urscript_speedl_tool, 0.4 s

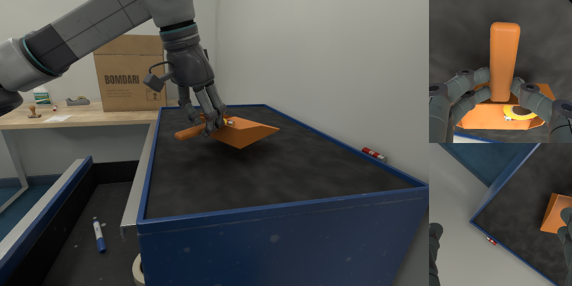R 176 -101 261, 0 100 0, -83 0 56, 126, tips 0 -75 146, 12 74 147, -12 74 147. L -19 124 408, 21 95 23, -67 -3 74, 17, tips 0 18 145, 12 -17 145, -12 -17 146. Camera 1159, 0 37 93, 100 -1 0

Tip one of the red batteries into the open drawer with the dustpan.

speedl(in_tool([0.000, 0.000, 0.000, 0.00, 0.00, 0.00]), a=5) # right
rq_move(0) # right
set_thumb([0.000, 0.000, 0.000]) # right
set_index([0.000, 0.000, 0.000]) # right
set_middle([0.000, 0.000, 0.000]) # right
speedl(in_tool([0.155, 0.157, -0.044, -0.20, 0.01, -0.65]), a=5) # left
rq_move(250) # left
set_thumb([0.000, 0.000, 0.000]) # left
set_index([0.000, -0.003, 0.003]) # left
set_middle([0.000, 0.000, 0.000]) # left
